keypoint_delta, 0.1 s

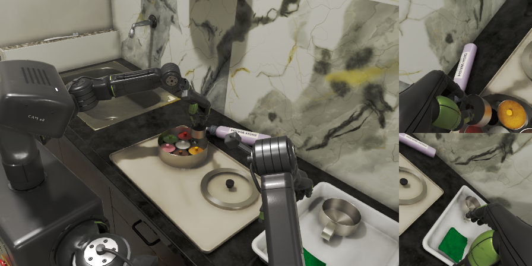R 206 529 530, 0 100 0, 68 0 73, 96, tips 15 -12 123, 21 106 124, 4 106 125, -13 107 122, -28 104 102. L 35 640 1034, 1 100 0, -93 1 -36, 0, tips 15 -36 124, 16 -58 126, 7 -44 64, -10 -43 57, -22 -41 52. Base. Camera 768, 3 55 83, 100 -6 0

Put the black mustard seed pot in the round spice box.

R500500500 L501501500503500502495500499t501492497i501508497m500500500r500501500l501501501 B500500500
